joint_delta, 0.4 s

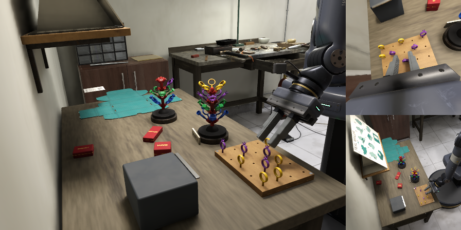R joints -33 45 115 -122 30 -24, 488 163 870, 70 -6 -72, -9 -100 0, 27. Torso joints 521. Base. Camera 918 552 1151, -41 -84 -36, -89 46 -6

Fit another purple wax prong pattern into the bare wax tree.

R498523498473512534500
